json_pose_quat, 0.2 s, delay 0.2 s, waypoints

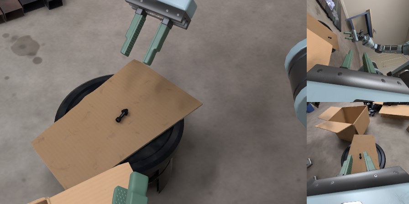R 411 -325 269, 46 68 -56, 83 -56 0, 34. L 433 6 367, -17 -99 0, -49 8 87, 30. Camera 430 312 889, -5 -64 -76, -100 6 1
{"right": {"position": [0.411, -0.325, 0.269], "rotation": [0.220, -0.782, -0.413, -0.412], "gripper": 0.034}, "left": {"position": [0.433, 0.006, 0.367], "rotation": [0.695, 0.667, -0.238, 0.123], "gripper": 0.030}}

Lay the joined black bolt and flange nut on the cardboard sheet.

{"done": true}
